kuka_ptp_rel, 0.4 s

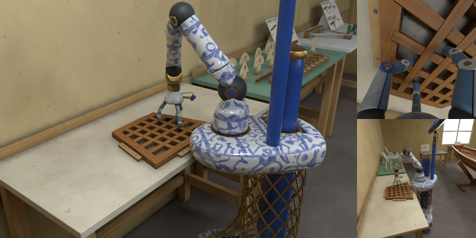R joints 20 32 -41 131 43 32 -138, 249 -283 50, 1 1 -100, 74 68 1, 84, tips 0 -16 147, 58 34 147, -58 34 147. Torso joints 592. Base. Camera 472 1311 791, -14 -90 -42, -99 16 -1

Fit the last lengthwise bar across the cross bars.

PTP_REL {A1 -9.72, A2 -8.65, A3 -10.76, A4 -1.48, A5 -12.95, A6 8.33, A7 11.17}
GRIP(84.2)
